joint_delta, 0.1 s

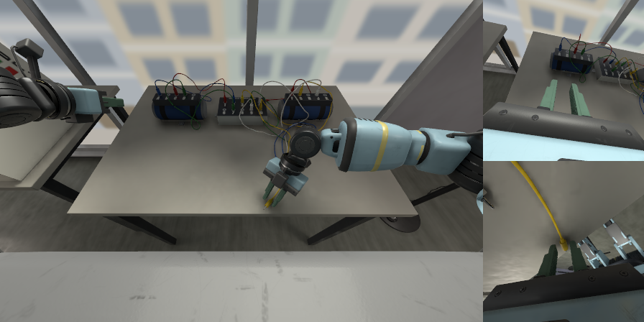R joints 107 38 -101 107 107 -66 -76, 386 -92 824, -36 33 -87, -67 -74 0, 25. L joints 146 75 -117 124 52 -50 -120, 567 345 1046, 81 -8 -58, -9 -100 0, 25. Torso joints 407. Base. Head 0 54. Camera 186 0 1303, 59 0 -81, 0 -100 0

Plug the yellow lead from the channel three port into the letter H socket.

R496493485496494517498500 L500500500500500500499500 B500500500
